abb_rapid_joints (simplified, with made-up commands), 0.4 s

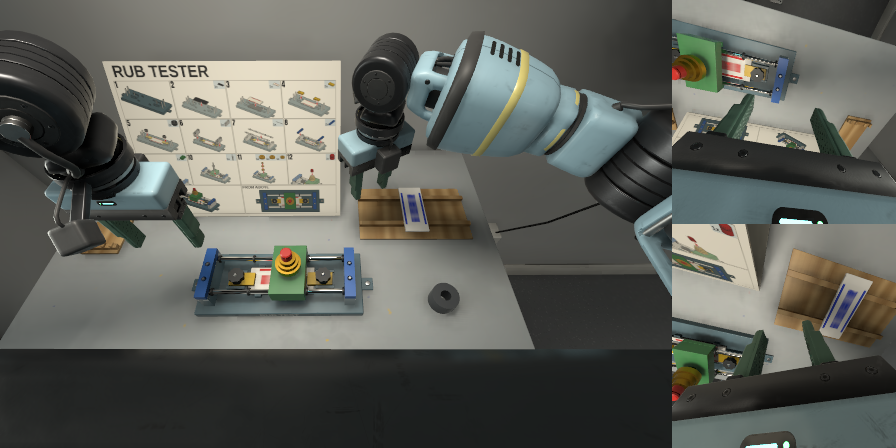R joints 106 19 -83 88 82 -94 39, 519 -61 122, 0 0 -100, 48 -88 0, 47. L joints 132 58 -103 131 -81 86 72, 371 236 181, 0 0 -100, -1 100 0, 74. Torso joints 435. Base. Head 0 56. Camera 169 1 514, 56 0 -83, 0 -100 0
T_ROB_R: MoveAbsJ [105.6,19.5,-82.6,88.2,82.2,-94.4,39.3], v10, fine, tool0;
T_ROB_R: g_MoveTo 46.7;
T_ROB_L: MoveAbsJ [132.0,57.6,-103.1,131.1,-80.7,85.8,72.3], v10, fine, tool0;
T_ROB_L: g_MoveTo 73.8;
Set_torso [435.3];
Set_base [0.0,0.0,0.0];
Set_head [0.0,55.9];

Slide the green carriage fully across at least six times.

T_ROB_R: MoveAbsJ [105.6,19.4,-82.6,88.2,82.2,-94.4,39.4], v10, fine, tool0;
T_ROB_L: MoveAbsJ [132.1,60.6,-103.1,131.2,-81.0,87.0,69.7], v50, fine, tool0;
Set_base [0.0,0.1,0.0];
